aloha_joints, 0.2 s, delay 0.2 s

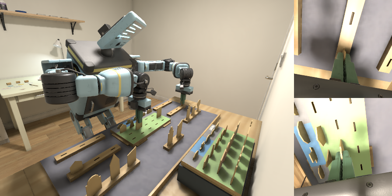R joints 128 22 -94 108 96 -87 -6, 447 -47 79, 0 0 -100, 100 1 0, 2. L joints 123 71 -93 111 90 -89 -50, 463 383 55, 0 0 -100, -100 -1 0, 2. Torso joints 355. Base. Camera 885 -500 444, -61 71 -36, 75 66 3
[2.151, 1.246, -1.631, 1.943, 1.576, -1.547, -0.865, 0.02, 2.227, 0.390, -1.641, 1.877, 1.673, -1.513, -0.100, 0.02, 0.355, 0.000, 0.000, 0.000]

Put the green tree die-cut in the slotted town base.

[2.151, 1.245, -1.631, 1.942, 1.577, -1.546, -0.865, 0.00, 2.220, 0.389, -1.645, 1.877, 1.665, -1.508, -0.099, 0.00, 0.355, 0.000, 0.000, 0.000]
